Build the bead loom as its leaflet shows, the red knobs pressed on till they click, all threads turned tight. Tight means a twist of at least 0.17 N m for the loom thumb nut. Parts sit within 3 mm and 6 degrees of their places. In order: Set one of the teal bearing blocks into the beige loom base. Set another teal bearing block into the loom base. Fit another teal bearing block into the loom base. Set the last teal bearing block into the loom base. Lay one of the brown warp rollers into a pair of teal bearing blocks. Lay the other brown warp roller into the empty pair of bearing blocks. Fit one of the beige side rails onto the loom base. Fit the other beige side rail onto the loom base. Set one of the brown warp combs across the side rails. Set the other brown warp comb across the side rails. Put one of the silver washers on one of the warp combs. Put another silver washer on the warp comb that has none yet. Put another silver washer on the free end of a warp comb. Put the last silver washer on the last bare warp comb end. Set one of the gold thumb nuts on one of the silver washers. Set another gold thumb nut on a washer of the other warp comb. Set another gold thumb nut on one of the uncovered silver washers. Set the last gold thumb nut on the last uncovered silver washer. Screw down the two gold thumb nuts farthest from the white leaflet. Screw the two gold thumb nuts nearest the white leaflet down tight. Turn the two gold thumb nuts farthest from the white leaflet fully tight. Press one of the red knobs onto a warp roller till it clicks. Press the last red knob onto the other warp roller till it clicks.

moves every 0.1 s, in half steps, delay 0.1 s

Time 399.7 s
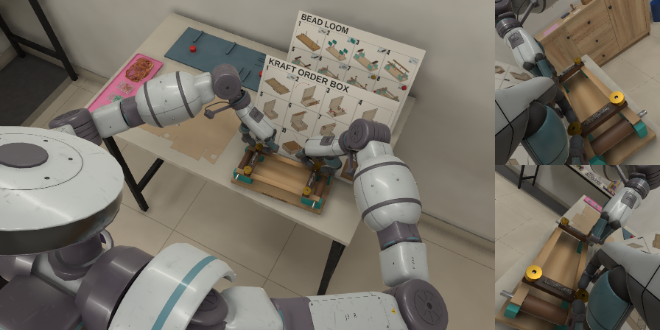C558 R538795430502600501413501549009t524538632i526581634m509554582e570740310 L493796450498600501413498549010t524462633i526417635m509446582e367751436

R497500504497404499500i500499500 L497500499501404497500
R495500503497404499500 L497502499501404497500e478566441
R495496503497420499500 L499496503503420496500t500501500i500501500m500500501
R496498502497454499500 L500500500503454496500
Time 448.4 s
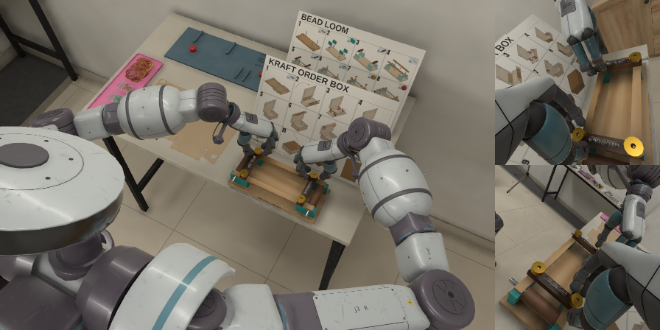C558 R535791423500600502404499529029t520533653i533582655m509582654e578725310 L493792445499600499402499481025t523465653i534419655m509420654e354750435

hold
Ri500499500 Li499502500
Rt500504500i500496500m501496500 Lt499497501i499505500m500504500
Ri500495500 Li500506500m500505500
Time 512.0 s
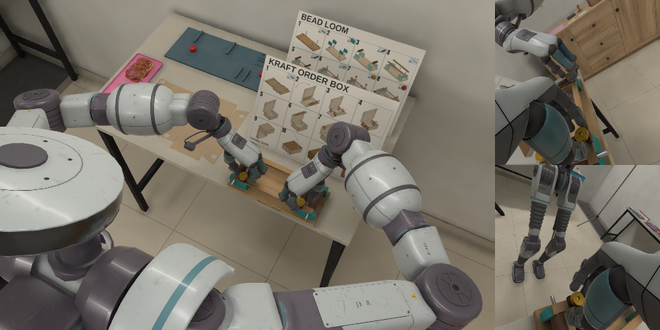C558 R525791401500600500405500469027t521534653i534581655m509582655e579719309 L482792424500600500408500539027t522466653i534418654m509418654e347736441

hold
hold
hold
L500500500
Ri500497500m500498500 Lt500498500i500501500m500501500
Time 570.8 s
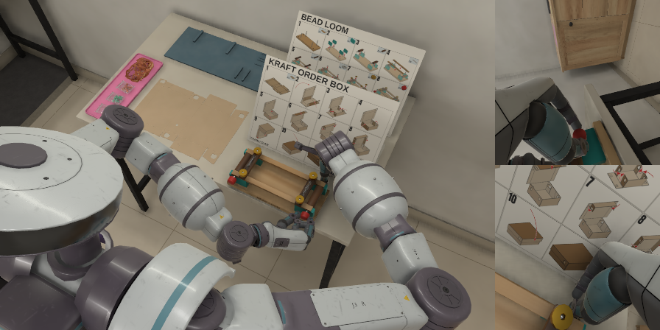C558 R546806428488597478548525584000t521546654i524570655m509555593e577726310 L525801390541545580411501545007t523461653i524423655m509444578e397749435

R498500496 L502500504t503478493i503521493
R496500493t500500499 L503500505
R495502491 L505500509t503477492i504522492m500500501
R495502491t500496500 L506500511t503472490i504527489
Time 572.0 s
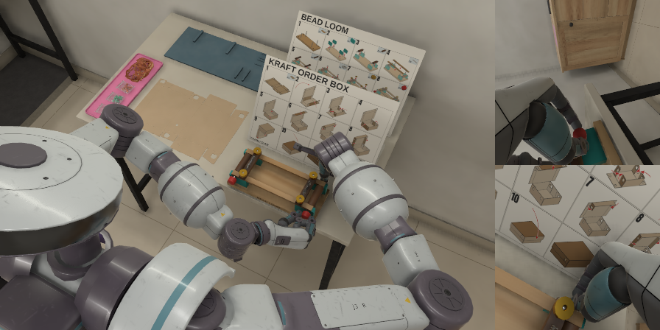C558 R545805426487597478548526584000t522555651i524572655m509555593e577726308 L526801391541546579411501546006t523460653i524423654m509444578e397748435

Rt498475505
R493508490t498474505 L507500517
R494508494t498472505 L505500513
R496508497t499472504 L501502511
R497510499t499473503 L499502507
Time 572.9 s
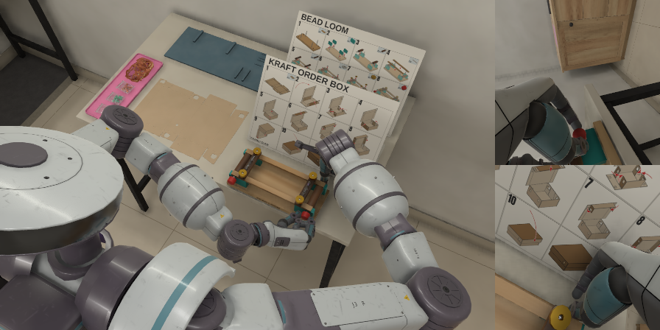C558 R546805428487597477548526584001t521541654i524571655m509555593e577726310 L525801391541545579411501546006t523460653i524423654m509444578e397749435

Rt500485502
Rt500496501i500499500
R494508492t500506500i500496500 L501500506e505494504
R495508496t500508499 L498500501
R500508500t501507499i501495500 L499502498
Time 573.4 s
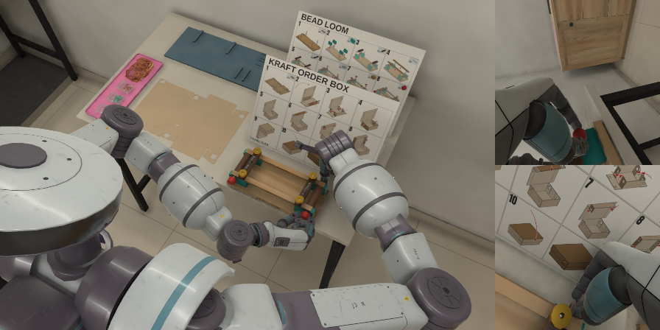C558 R546805427487597477548526584000t521546654i525568655m509555593e577726309 L525801391541545579411501546006t522460653i524423655m509444578e397749435

R502504504t501506498i501495498 L498502496t505456479i508542479
Rt502519493i503481492m500500497 L497500495t505462484i507536484m500500499
Rt503526489i504475488m500499496 L496500493t505468488i505530488m500499497
Rt502518493i503483493m500500496 L496500493t504475491i504524491m500499498
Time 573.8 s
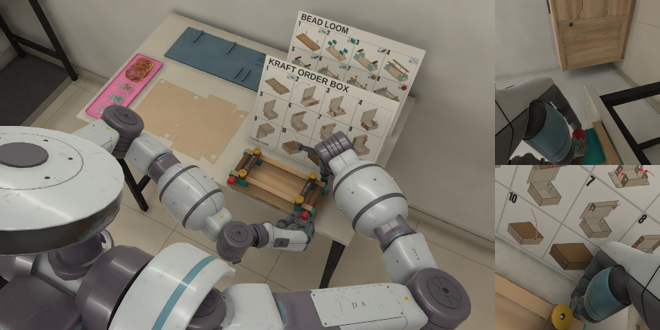C558 R546806428487597478548525584000t521550653i525565654m509555592e577726309 L525801390541545580411501545006t521460653i523423655m509444578e397749435

Rt502509497i502491497m500500496 L495500491t505471489i505529489m500500501
Rt501501499i500499499m500500496 Lt506466487i505533486
Rt501499499i501500500m500500496 Lt507462484i506537483
Rt500500499m500500496 Lt508458481i506541480
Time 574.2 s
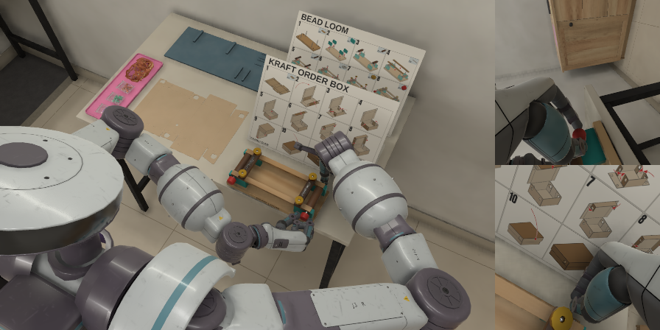C558 R546806428488597478548525584000t521550652i526566655m509554586e577726309 L524801390541545580411501545007t520460653i525423655m509444578e397749434

Ri500499500m500500498 Lt509454477i508545476
R500498500m500500501
R501492502t502518494i503483493m500500502
R501484502t505534484i507467482m500500501 Li509544477
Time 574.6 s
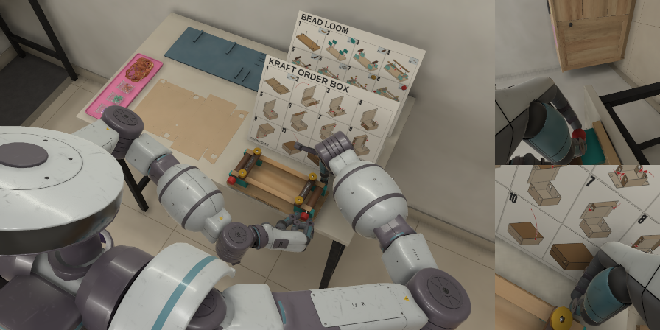C558 R546806428488597478548525584000t521549652i526566655m509555584e577726309 L524801390541545580411501545006t520460653i524423655m509444578e397749434

R502466504t504528487i504472485m500500496
R503448505t504522490i503477489m500500496
R503428505t505511494i504488494m500500501
R501418502t503491499i501508500m500500507e514464504
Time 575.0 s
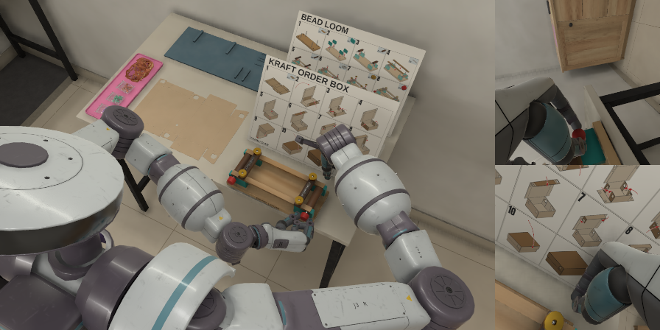C558 R547798429488597478548525584000t518552651i525564654m509555581e578724309 L524801390541545580411500545006t520460653i524423655m509444578e397749434

R499410498t501478501i498522502m500501509e514460501 L503498501500498500500t511454478m500501501
R494412494t500477502i497523503m500501508e512464501 L506498503500494500500
R494430494t499485502i497514501m500500505e508474498 L511498508500492500500t510456479i509542479
R498454496t500496501 L514502509500492500500
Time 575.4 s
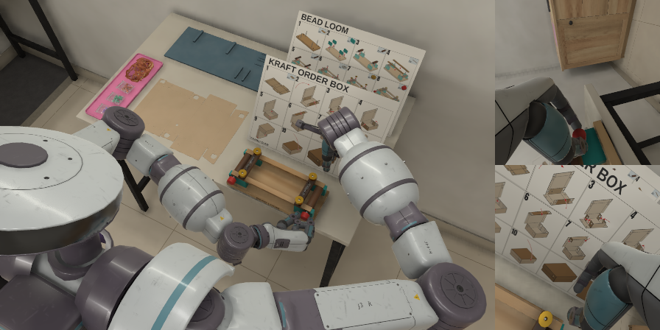C558 R546780428488597479548524584019t520531652i525585656m509555591e580717309 L525801390539545580410501543006t522460653i524423655m509445578e397750434

R499482498t501500501i499499500 L515502510500494500500t509454477i509544477
Rt501502501 L512502510500494500500
R500500500i500498500 Li509543477
L504500503
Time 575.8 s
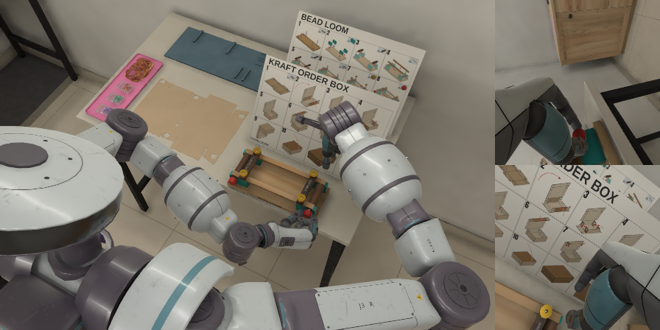C558 R546776428488597478548525584020t521530653i524586656m509555593e581715309 L527801392536545582408501540006t522460653i524423655m509445579e400751433

Rt500501500i499499499
L501500502500498500500
hold
hold
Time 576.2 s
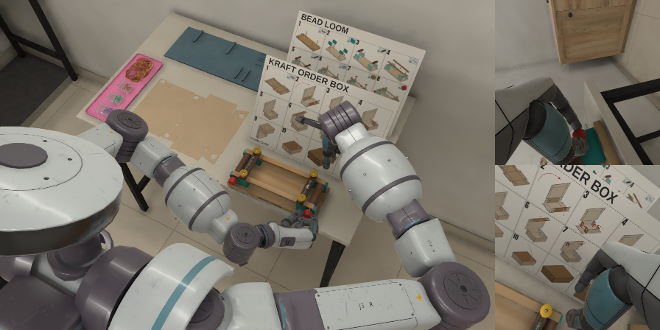C558 R546776428488597478548525584018t521531653i523584655m509555593e581715309 L527801392535545582408500539006t522461653i524423654m509445579e400751433

R511492490505498497500t501498500i500503500 Lt507464485i506534485
R521484475511498492500t500496500i499505500 L501498502t503487497i502512497
R538472457522500486500t500496500i499504500 L501488502t500501500i499500500
R546468446528500485500t500498500 L501474502i499500500e505486509
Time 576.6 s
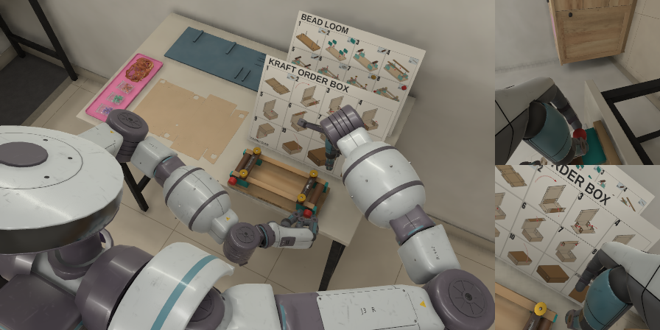C558 R548774426490598482548521585021t521530653i523587655m509555593e582714305 L527801392535545582408501539007t522461653i524423655m509445579e400751432

R542470451527498486500 L501452502497498499500t500500499i500500499e507476514
R529478464519498490500 L500432500494496501500i500499500e508472516
R513490482 L497420504483492502500t499505500i499494500m500501506e507472517
R504498495504500498500 L494414510472486503500t499508500i498491500m500500507e502472517
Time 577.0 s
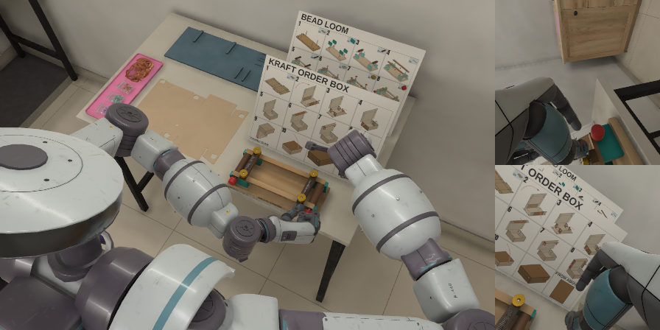C558 R557768417501600500548500588024t521528653i522589655m509555593e584709286 L527790392534548581407501538009t522462653i524422655m509445579e401747435

L482424521459480504500t500509500i499490500m500501506e484478517
L467438531453476505500t500506500i499494500m500500503e463484520
R500500500 L447456546448474505500i500498500m500500503e435488523
L433468558448474505500m500500507e415488523
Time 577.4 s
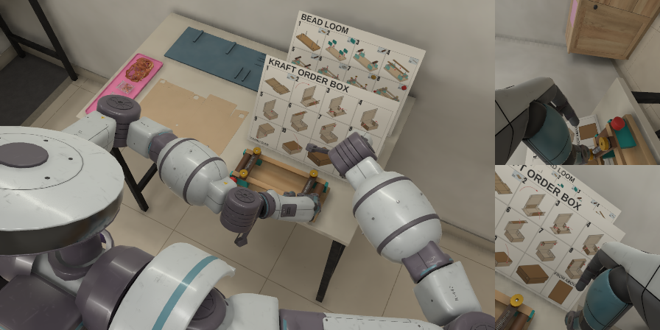C558 R557768417501600501548499588024t521528653i522589655m509555593e584708285 L523778395523567570404507525022t522471653i522411655m509446586e398742439

L425478564448474505500e400488521
L425480564448476505500m500500503e397484519
L425482564446476506500m500500501e396480517
L427482563446474506500e397478511
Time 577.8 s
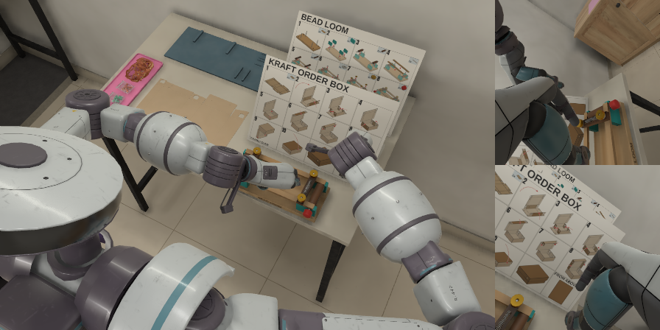C558 R557768417501600501548499588024t521528653i522589655m509555593e584708285 L506773408509591539400509502023t521472653i522411655m509446592e378739443

L430484560451476506500e404476506
L436486554457478505500e415478502
L454490540466484504500
L469496528477490503500
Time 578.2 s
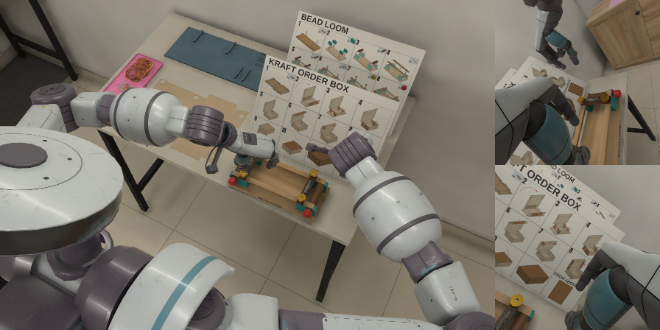C558 R557768417501600501548499588024t521528653i522589655m509555593e584708285 L494770417503599511401504485023t521472653i522411655m509446593e358735445

L487498514
hold
hold
hold
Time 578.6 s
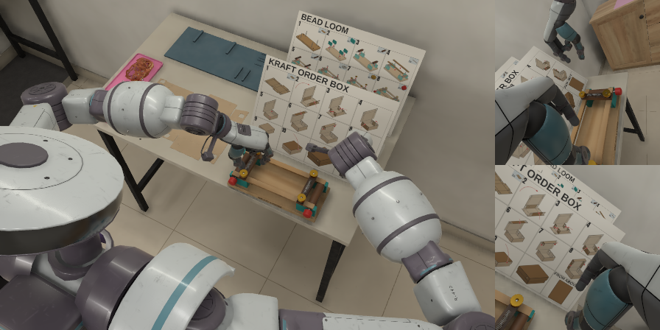C558 R557768417501600501548499588024t521528653i522589655m509555593e584709285 L489770420501600501402501481023t521472653i522411655m509446593e353733444

hold
hold
hold
hold
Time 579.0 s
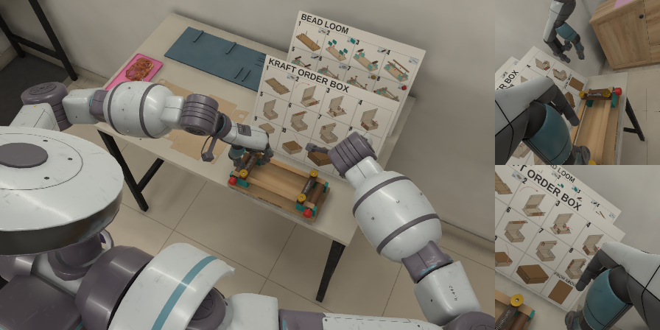C558 R557768417501600501548499588024t521528653i522589655m509555593e584709285 L489770420501600501402501481023t521472653i522411655m509446593e353733444

hold
hold
hold
hold
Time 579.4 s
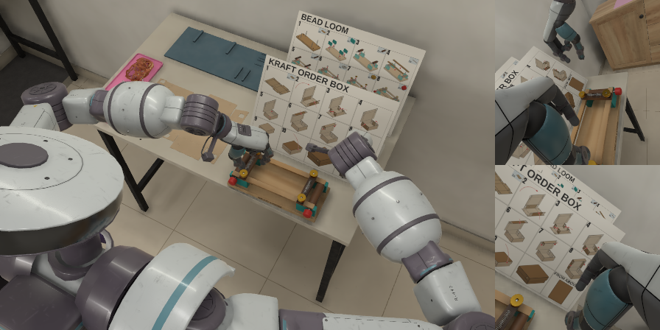C558 R557768417501600501548499588024t521528653i522589655m509555593e584709285 L489770420501600501402501481023t521472653i522411655m509446593e353733444

done
